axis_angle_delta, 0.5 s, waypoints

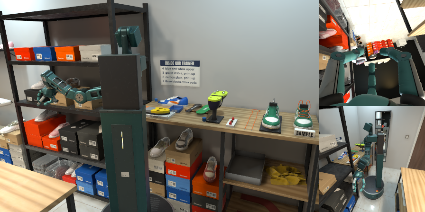R 148 688 147, 7 71 -70, -66 56 50, 45, tips 0 -31 153, 27 15 152, -26 15 152. Base. Camera -1361 -412 559, 95 16 -27, 16 -99 -3

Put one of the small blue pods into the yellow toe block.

position: 0.0 0.0 0.0; rotation: 0.32 -0.69 -0.65 0.1; gripper: 4.5; thumb: 0.0 0.0 0.0; index: 0.0 0.0 0.0; middle: 0.0 0.0 0.0
base: 0.7 -0.1 -12.9
